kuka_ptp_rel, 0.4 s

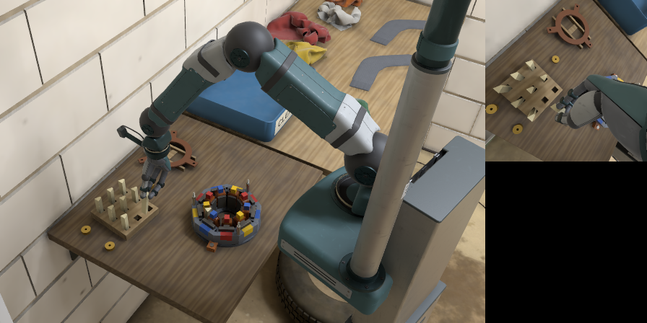R joints -21 51 95 34 100, 555 221 129, -11 59 -80, 15 -78 -60, 7, tips 15 32 125, 25 53 126, 6 55 125. Torso joints 789. Base. Camera -300 812 1214, 48 -55 -68, -72 -70 5

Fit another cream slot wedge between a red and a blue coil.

PTP_REL {A1 3.91, A2 -15.92, A3 22.33, A4 -6.05, A5 -12.94}
GRIP(0.0)
